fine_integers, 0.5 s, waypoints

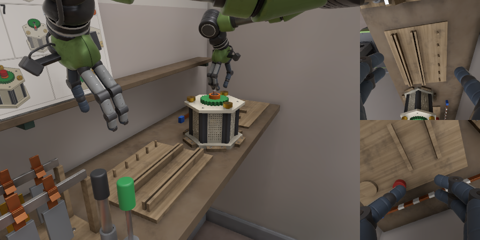R 542 -217 113, 0 5 -100, 25 97 5, 40, tips 0 -29 146, 12 28 147, -12 28 147. L 476 402 201, -3 -21 -98, 99 -14 0, 99, tips 0 59 146, 12 -58 147, -12 -57 147. Base. Camera 102 666 351, 55 -75 -36, -81 -58 -3
54187,-21709,11308,-3902,-31141,-718,3984,0,-2880,14553,1152,2806,14694,-1152,2822,14692,47581,40220,20145,22632,19598,-2435,9916,0,5871,14569,1151,-5762,14656,-1152,-5747,14692,0,0,0

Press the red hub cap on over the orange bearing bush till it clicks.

56525,-27673,4758,7739,-30333,-408,3996,0,-2955,14576,1152,2866,14686,-1152,2831,14686,47484,40138,20218,22631,19595,-2408,9966,0,5895,14566,1152,-5797,14651,-1152,-5766,14678,-5,1,1
